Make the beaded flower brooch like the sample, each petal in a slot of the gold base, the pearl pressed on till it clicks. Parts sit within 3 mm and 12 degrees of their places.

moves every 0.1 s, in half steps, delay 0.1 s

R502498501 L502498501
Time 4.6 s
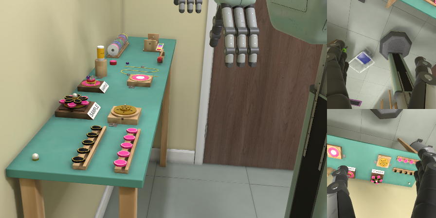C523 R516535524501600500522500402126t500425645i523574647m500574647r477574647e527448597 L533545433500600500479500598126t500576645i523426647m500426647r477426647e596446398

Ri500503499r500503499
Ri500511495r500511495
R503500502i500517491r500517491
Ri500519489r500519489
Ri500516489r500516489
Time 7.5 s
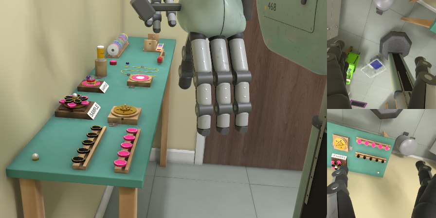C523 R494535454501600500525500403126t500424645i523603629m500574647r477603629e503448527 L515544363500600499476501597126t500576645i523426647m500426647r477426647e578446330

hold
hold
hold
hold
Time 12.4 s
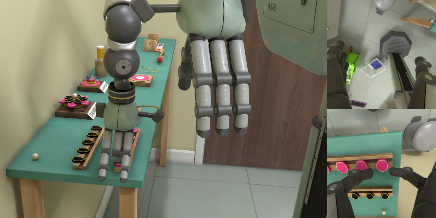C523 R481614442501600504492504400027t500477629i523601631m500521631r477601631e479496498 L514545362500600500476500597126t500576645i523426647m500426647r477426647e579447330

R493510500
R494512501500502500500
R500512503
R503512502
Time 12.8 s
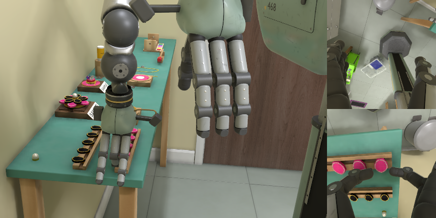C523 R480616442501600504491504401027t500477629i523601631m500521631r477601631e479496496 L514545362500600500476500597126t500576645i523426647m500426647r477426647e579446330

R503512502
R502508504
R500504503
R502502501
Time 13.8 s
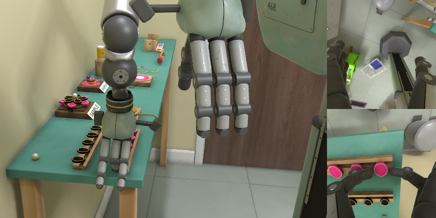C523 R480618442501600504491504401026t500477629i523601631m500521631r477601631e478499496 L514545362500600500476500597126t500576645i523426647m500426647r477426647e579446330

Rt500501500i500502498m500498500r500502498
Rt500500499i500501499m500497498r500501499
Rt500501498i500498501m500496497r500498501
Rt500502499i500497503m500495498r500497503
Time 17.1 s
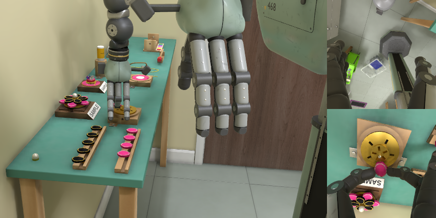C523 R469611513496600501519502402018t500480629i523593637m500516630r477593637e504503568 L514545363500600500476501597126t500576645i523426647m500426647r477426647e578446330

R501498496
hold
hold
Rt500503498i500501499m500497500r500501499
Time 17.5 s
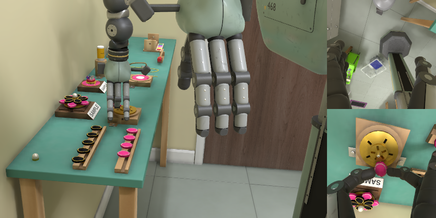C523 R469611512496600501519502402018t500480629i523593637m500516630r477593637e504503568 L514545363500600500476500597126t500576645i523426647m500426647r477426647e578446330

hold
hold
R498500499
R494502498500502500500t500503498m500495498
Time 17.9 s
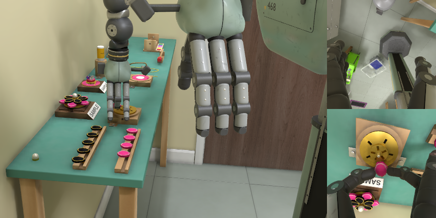C523 R469611512496600501519502402018t500481629i523591639m500517631r477591639e504503568 L514545363500600500476501597126t500576645i523426647m500426647r477426647e578446330

R494504498
hold
R503502500
hold
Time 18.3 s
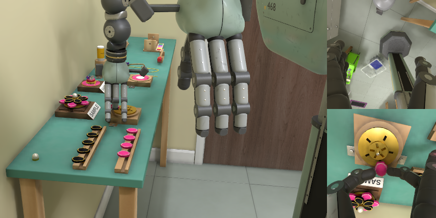C523 R467611512496600501518502402018t500481628i523590639m500517631r477590639e503503567 L514545363500600500476500597126t500576645i523426647m500426647r477426647e578446330

R503502500
R502504501501500498500
R502504501
R503504500501500496500
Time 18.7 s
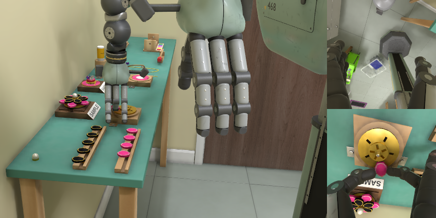C523 R468613512497600501518502402018t500481628i523590639m500516631r477590639e502504566 L514545363500600500476501597126t500576645i523426647m500426647r477426647e578446330

R503504500502500494500
R501504498502500494500
R501502498501500496500
hold
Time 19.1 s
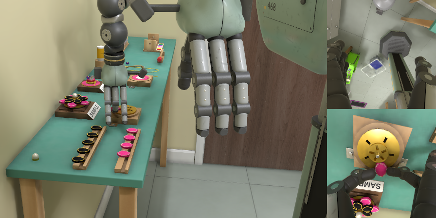C523 R468614512501600502519502402018t500481628i523590639m500516631r477590639e500504564 L514545363500600500476500597126t500576645i523426647m500426647r477426647e578446330

hold
Rt500501500i500502499m500498499r500502499
Rt500499500i500501500m500500501r500501500
Rm500501500
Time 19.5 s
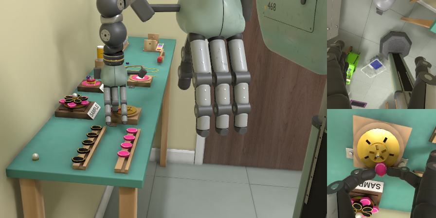C523 R468614512501600502519502402017t500481628i523591639m500516631r477591639e500504564 L514545363500600500476500597126t500576645i523426647m500426647r477426647e578446330

hold
Rt500499500m500502500
Rt500498500m500502500
Rt500496500m500504500
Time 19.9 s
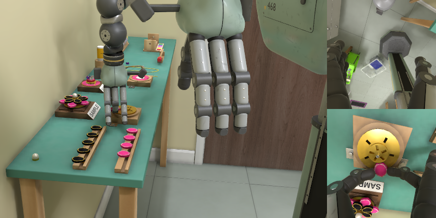C523 R468614512501600503519502402020t500480628i523590640m500517631r477590640e500504564 L514545363500600500476500597126t500576645i523426647m500426647r477426647e578446330

Rt500497500i500506496m500504500r500506496
Ri500509493r500509493
hold
Rt500500501i500507495r500507495
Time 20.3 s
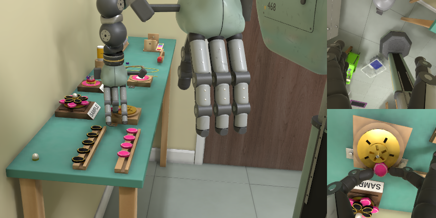C523 R468614512501600503519502402027t500477628i523595635m500521631r477595635e500504564 L514545363500600500476500597126t500576645i523426647m500426647r477426647e578446330

Ri500505495r500505495
R503490500
R504474495i500503497r500503497
R507460475500504500500i500502498r500502498
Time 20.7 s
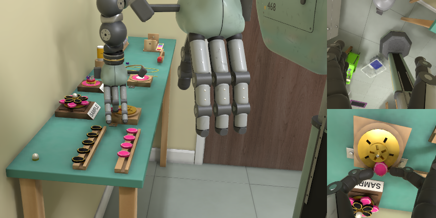C523 R468612512501600503519502402027t500477629i523598633m500522631r477598633e500504564 L514545363500600500476500597126t500576645i523426647m500426647r477426647e578446330

R514456443500508500500
R522460416502510501500e459478448
R524472400502512501500i500502498r500502498e450484431
R523484394502514501500e447492421
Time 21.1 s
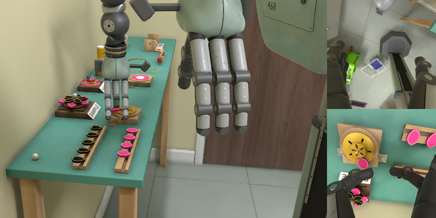C523 R471604499501600503513503401027t500477629i523597634m500522631r477597634e496500559 L514544363500600499476501597126t500576645i523426647m500426647r477426647e578446330

R526494394500514500500e449496413
R528498395500514500500i500503497r500503497
R526506397502514501500
R525514398502512501500
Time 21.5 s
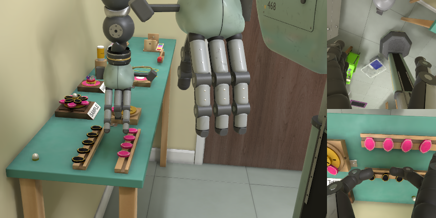C523 R476603476501600504502504400027t500477629i523595635m500522631r477595635e485499541 L514545363500600500476501597126t500576645i523426647m500426647r477426647e578446330

R523522404499512502500i500505496r500505496
R519530419499510502500
R515536441499508502500e487522435
R511536463i500504496r500504496
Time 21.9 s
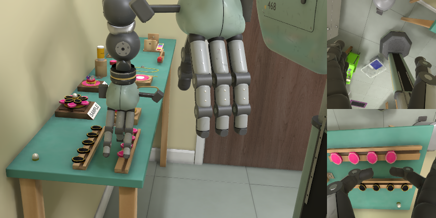C523 R480609456501600505494505400027t500477629i523599633m500522631r477599633e479504520 L514545362500600500476500597126t500576645i523426647m500426647r477426647e578446330

R507530485500502500500i500503497r500503497
R504520498i500503497r500503497
R500510503
hold
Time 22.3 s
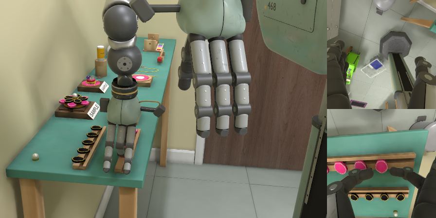C523 R481615453501600505492505400027t500477629i523599632m500522631r477599632e478508513 L514545362500600500476500597126t500576645i523426647m500426647r477426647e578446330

R502498501
hold
R500500503
R498506503499498502500
R498512503
R499512502500498500500
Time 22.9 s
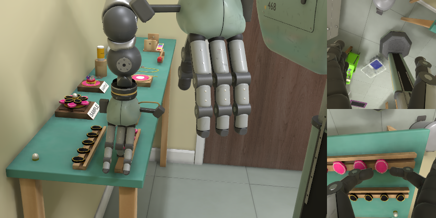C523 R481616453500600505493505400027t500477629i523599632m500522631r477599632e478508514 L514545362500600500476500597126t500576645i523426647m500426647r477426647e578446330

R502508501
R502506501
hold
hold
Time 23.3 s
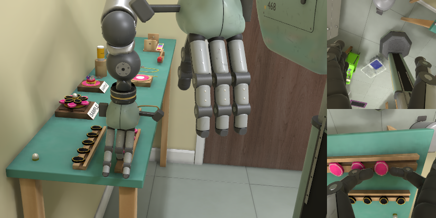C523 R480618453500600505494505400027t500477629i523599632m500522631r477599632e478510513 L514545362500600500476500597126t500576645i523426647m500426647r477426647e578446330

hold
hold
hold
R502500504
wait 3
Rt500504500m500496500
Rt500505500m500495500
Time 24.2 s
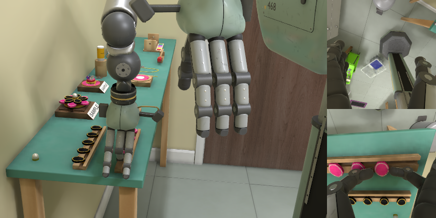C523 R480618453500600505494505400027t500477629i523599632m500522631r477599632e478510513 L514545362500600500476500597126t500576645i523426647m500426647r477426647e578446330

Rm500495500
Rt500501500m500498500
Rt500500499i500502498m500497498r500502498
Rt500501498i500499500m500495497r500499500
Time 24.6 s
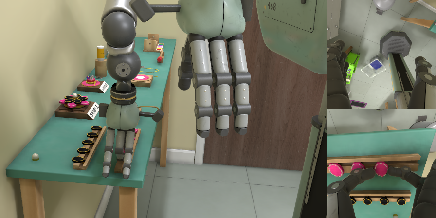C523 R480618453500600505494505400021t500480630i523599632m500518631r477599632e478510513 L514545362500600500476500597126t500576645i523426647m500426647r477426647e578446330

Rt500502498i500498502r500498502
Ri500498502m500496499r500498502
Ri500499501r500499501
Rt500503499i500499501r500499501
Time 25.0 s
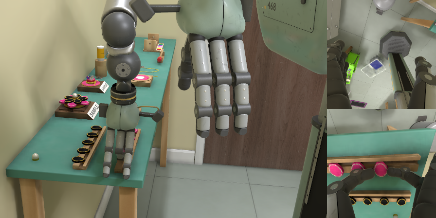C523 R480618453500600505494505400020t500479629i523596635m500517630r477596635e478510513 L514545362500600500476500597126t500576645i523426647m500426647r477426647e578446330

hold
R502488504
R501468506500498500500
R499450524500482500500
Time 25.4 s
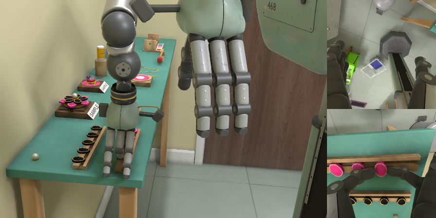C523 R481618453500600505494505400019t500480629i523595636m500517630r477595636e478510514 L514545362500600500476500597126t500576645i523426647m500426647r477426647e578446330

R497440556499456502500
R495444585499432502500
R492458605499416502500e530454602
R491474614498410499500
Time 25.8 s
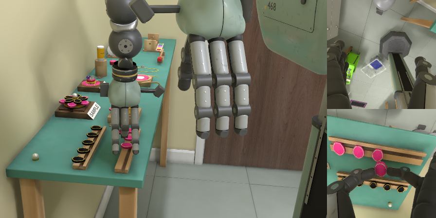C523 R479606464498600504524504403019t500480629i523595636m500517630r477595636e480501527 L514545362500600500476500597126t500576645i523426647m500426647r477426647e578446330

R490484618498406499500
R491496617498406499500
R492506610500410500500e565500603
R491514597499420502500e562514583
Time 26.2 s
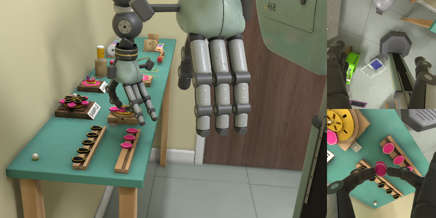C523 R477603488497600499580502439019t500480629i523595636m500517630r477595636e492496553 L514545363500600500476500597126t500576645i523426647m500426647r477426647e579447330

R493522578500434500500e551530565
R497528553500454500500e536534542
R499528527500476500500e513528515
R501522508e502520504
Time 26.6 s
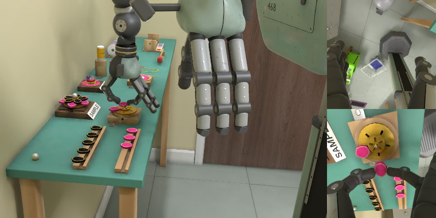C523 R475607506497600496599502484019t500480629i523595636m500517630r477595636e504501568 L514544363500600500476500597126t500576645i523426647m500426647r477426647e579447330

R500508500500498500500e498510499
hold
hold
hold
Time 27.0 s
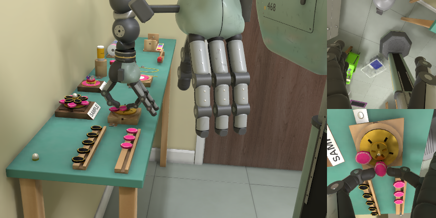C523 R475610507498600496599501488019t500480629i523595636m500517630r477595636e504504568 L514545363500600500476500597126t500576645i523426647m500426647r477426647e578447330

hold
hold
R502500497
hold
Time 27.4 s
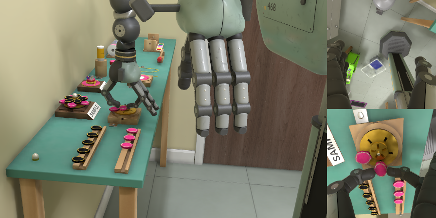C523 R475610507498600496599502488019t500480629i523595636m500517630r477595636e504504568 L514545363500600500476500597126t500576645i523426647m500426647r477426647e578447330

hold
hold
R501502498502500501500
R501506498
R501506498
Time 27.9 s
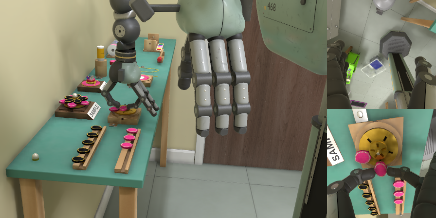C523 R475611506498600496599502488019t500480629i523595636m500517630r477595636e504504568 L514545363500600500476501597126t500576645i523426647m500426647r477426647e578447330

R501504498
R503502500
R502502501
R502504501503500500500
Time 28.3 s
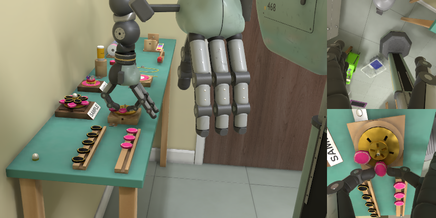C523 R475612506498600497599502488019t500480629i523595636m500517630r477595636e503505567 L514545363500600500476500597126t500576645i523426647m500426647r477426647e578447330

R502504501
R503506500506500499500
R503506500508500499500
R501502498507500500500
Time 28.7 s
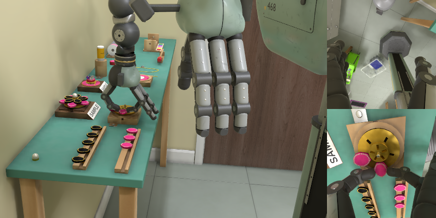C523 R475613506498600499599502488019t500480629i523595636m500517630r477595636e502505566 L514545363500600500476501597126t500576645i523426647m500426647r477426647e578447330

hold
hold
hold
hold
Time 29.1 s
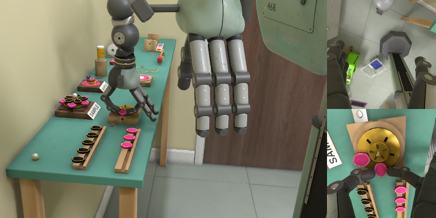C523 R475614506498600502599502488019t500480629i523595636m500517630r477595636e500505564 L514545363500600500476500597126t500576645i523426647m500426647r477426647e579447330

Ri500499501r500499501
Rt500501500i500499500m500499500r500499500
Rt500499500i500501500m500501500r500501500
Ri500501499r500501499
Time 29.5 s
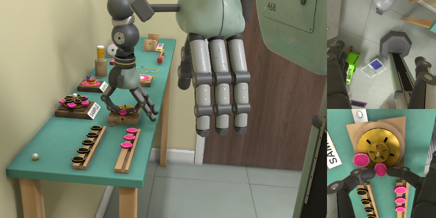C523 R475614506498600502599502488019t500480629i523593637m500517631r477593637e500505564 L514545363500600500476500597126t500576645i523426647m500426647r477426647e579447330

Rt500498500i500500501m500501500r500500501
Rt500498500m500502500
Rt500497500i500502498m500504500r500502498
Rt500498500i500505496r500505496
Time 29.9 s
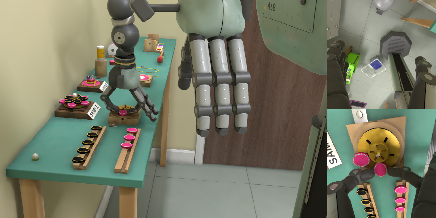C523 R475614506498600502599502488022t500478629i523593637m500518631r477593637e500505564 L514545363500600500476500597126t500576645i523426647m500426647r477426647e579447330

Ri500508494r500508494
hold
hold
Ri500504496r500504496
R503496500
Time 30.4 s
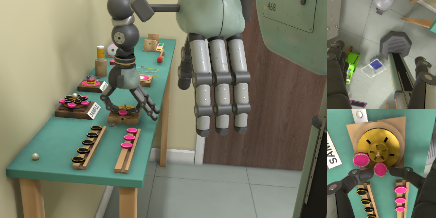C523 R475614506498600502599502488027t500477629i523599633m500521631r477598633e500505564 L514545363500600500476500597126t500576645i523426647m500426647r477426647e579447330

R504482498500504500500i500504496r500504496
R503464490500512500500i500502498r500502498
R507454465499538502500
R512454436499564502500
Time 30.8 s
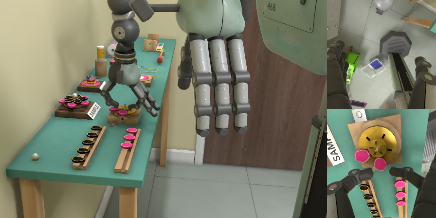C523 R475609505498600502598502480027t500477629i523598634m500521631r477598634e500504564 L514545363500600500476501597126t500576645i523426647m500426647r477426647e579447330

R513466417499582502500i500502498r500505495e452486435
R515482408499592502500e447494424
R516496407500596503500e448506417
R517506409500596503500e449492408
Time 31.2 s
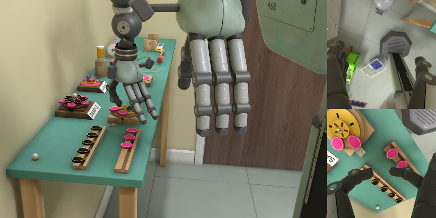C523 R478603486498600503568503426027t500477629i523595635m500521631r477597634e491501552 L514545363500600500476501597126t500576645i523426647m500426647r477426647e578446330

R517514415499592502500i500505496e458494407
R515524421499584502500
R515540438500568500500
R507540455499548502500i500504496
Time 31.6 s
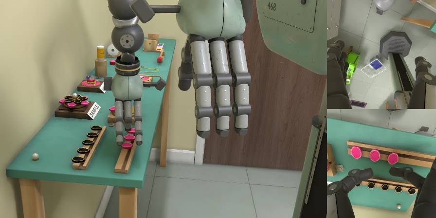C523 R481608468500600505509504401027t500477629i523599633m500521631r477598634e482502532 L514545362500600500476500597126t500576645i523426647m500426647r477426647e578446330

R504536478499526502500i500503497
R504526495499510502500i500503497
R502514501
hold
